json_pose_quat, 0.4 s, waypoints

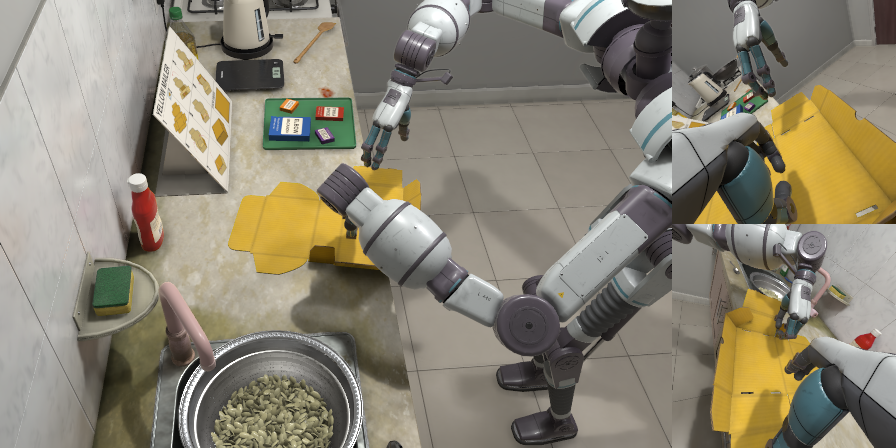R 575 -181 1036, 0 1 -100, 68 73 0, 119, tips 22 -14 152, 30 130 154, 6 130 155. L 691 35 977, 0 0 -100, 13 99 0, 6, tips 24 -38 133, 27 -74 135, 9 -55 93. Base. Camera 842 1146 2112, -7 -70 -71, -100 9 1
{"right": {"position": [0.575, -0.181, 1.036], "rotation": [0.002, -0.366, -0.931, -0.003], "gripper": 0.119, "thumb": [0.022, -0.014, 0.152], "index": [0.030, 0.130, 0.154], "middle": [0.006, 0.130, 0.155]}, "left": {"position": [0.691, 0.035, 0.977], "rotation": [0.001, -0.067, -0.998, -0.001], "gripper": 0.006, "thumb": [0.024, -0.038, 0.133], "index": [0.027, -0.074, 0.135], "middle": [0.009, -0.055, 0.093]}, "base": [0.000, 0.000, 0.000]}

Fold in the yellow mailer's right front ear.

{"right": {"position": [0.574, -0.182, 1.035], "rotation": [0.002, -0.365, -0.931, -0.003], "thumb": [0.021, -0.013, 0.152]}, "left": {"position": [0.688, 0.034, 0.977], "gripper": 0.003, "thumb": [0.024, -0.041, 0.133], "index": [0.027, -0.075, 0.135], "middle": [0.009, -0.054, 0.093]}}
